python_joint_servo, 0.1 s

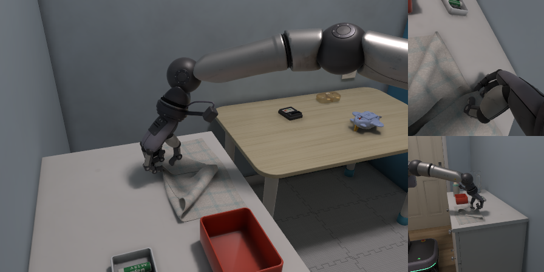R joints 105 61 49 48 -50 -55 -39, 536 -490 801, -22 -5 -98, 95 22 -22, 7, tips 15 25 91, 15 54 92, 6 36 62, -8 34 55. Torso joints 663. Camera 655 128 1240, -27 -82 -50, -95 31 0
arm.servo_j([1.838, 1.069, 0.855, 0.833, -0.871, -0.968, -0.681])
arm.gripper.move(0.007)
arm.move_thumb(0.015, 0.025, 0.091)
arm.move_index(0.015, 0.054, 0.092)
arm.move_middle(0.006, 0.036, 0.062)
arm.move_ring(-0.008, 0.034, 0.055)
torso.move(0.663)

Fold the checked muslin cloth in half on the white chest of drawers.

arm.servo_j([1.819, 1.062, 0.861, 0.811, -0.856, -0.968, -0.697])
arm.move_index(0.014, 0.053, 0.092)
arm.move_middle(0.005, 0.037, 0.063)
